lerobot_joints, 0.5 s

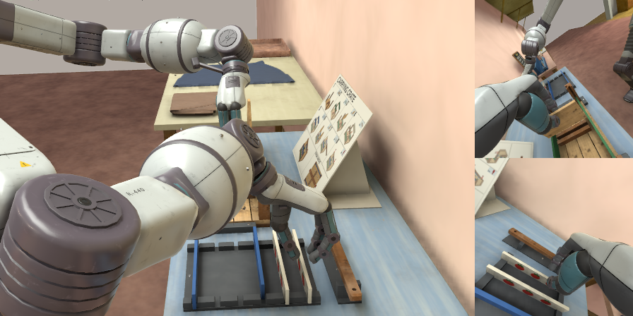R joints 84 56 -76 114 25 -74 80, 721 -255 74, 6 -2 -100, 96 -26 6, 14, tips 22 41 153, 30 75 155, 6 75 154. L joints 90 44 -66 92 110 -73 -67, 691 111 160, -4 -14 -99, 25 96 -14, 2, tips 21 -47 153, 30 -69 154, 5 -69 154. Torso joints 408. Base. Camera 353 -1053 623, 27 88 -38, 95 -30 -3
{"right_j1.pos": 83.8, "right_j2.pos": 55.8, "right_j3.pos": -75.9, "right_j4.pos": 113.7, "right_j5.pos": 25.5, "right_j6.pos": -73.7, "right_j7.pos": 80.2, "right_grip.pos": 12, "right_thumb_x.pos": 21.5, "right_thumb_y.pos": 41.0, "right_thumb_z.pos": 153.0, "right_index_x.pos": 30.2, "right_index_y.pos": 75.3, "right_index_z.pos": 154.9, "right_middle_x.pos": 5.6, "right_middle_y.pos": 74.9, "right_middle_z.pos": 154.4, "left_j1.pos": 89.7, "left_j2.pos": 44.3, "left_j3.pos": -65.7, "left_j4.pos": 92.1, "left_j5.pos": 110.2, "left_j6.pos": -73.1, "left_j7.pos": -67.0, "left_grip.pos": 1, "left_thumb_x.pos": 21.4, "left_thumb_y.pos": -47.0, "left_thumb_z.pos": 152.5, "left_index_x.pos": 29.7, "left_index_y.pos": -68.5, "left_index_z.pos": 154.2, "left_middle_x.pos": 5.5, "left_middle_y.pos": -69.4, "left_middle_z.pos": 154.0, "t1.pos": 408.2, "forward.pos": 0.0, "left.pos": 0.0, "turn_left.pos": 0.0}

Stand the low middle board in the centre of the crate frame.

{"right_j1.pos": 83.6, "right_j2.pos": 55.7, "right_j3.pos": -75.9, "right_j4.pos": 113.7, "right_j5.pos": 25.2, "right_j6.pos": -73.6, "right_j7.pos": 80.4, "right_grip.pos": 11, "right_thumb_x.pos": 21.6, "right_thumb_y.pos": 40.8, "right_thumb_z.pos": 153.0, "right_index_x.pos": 30.2, "right_index_y.pos": 75.4, "right_index_z.pos": 154.9, "right_middle_x.pos": 5.7, "right_middle_y.pos": 74.2, "right_middle_z.pos": 154.4, "left_j1.pos": 88.9, "left_j2.pos": 43.5, "left_j3.pos": -65.9, "left_j4.pos": 91.4, "left_j5.pos": 109.6, "left_j6.pos": -73.1, "left_j7.pos": -68.1, "left_grip.pos": 0, "left_thumb_x.pos": 23.0, "left_thumb_y.pos": -61.0, "left_thumb_z.pos": 148.0, "left_index_x.pos": 29.7, "left_index_y.pos": -59.1, "left_index_z.pos": 150.9, "left_middle_x.pos": 6.1, "left_middle_y.pos": -65.3, "left_middle_z.pos": 152.3, "t1.pos": 408.3, "forward.pos": 0.0, "left.pos": 0.0, "turn_left.pos": 0.0}
